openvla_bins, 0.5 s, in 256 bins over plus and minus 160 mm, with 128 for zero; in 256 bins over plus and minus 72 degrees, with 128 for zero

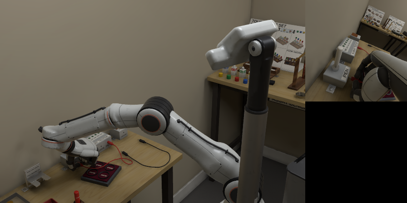R -304 276 1632, -12 79 60, 72 -34 60, 0, tips 24 53 154, 27 79 156, 9 64 89, -14 61 80, -31 59 72. Camera 1006, -3 -89 -46

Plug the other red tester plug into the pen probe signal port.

126 127 129 128 128 128 0 128 128 128 128 128 128 128 128 128 128 128 128 128 128 128
